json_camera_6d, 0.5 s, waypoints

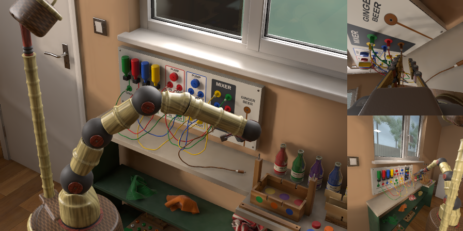R 241 57 2196, -19 0 98, 43 90 9, 20. Base. Camera 1346, 0 -87 -50
{"arm": {"position": [0.241, 0.057, 2.196], "rotation": [0.882, -0.441, 0.165, 0.433, 0.897, 0.085], "gripper": 0.020}, "base": [0.000, 0.000, 0.000]}

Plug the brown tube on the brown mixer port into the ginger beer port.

{"arm": {"position": [0.292, 0.119, 2.191], "rotation": [0.987, -0.160, 0.021, 0.154, 0.900, -0.409], "gripper": 0.020}, "base": [0.000, 0.000, 0.000]}
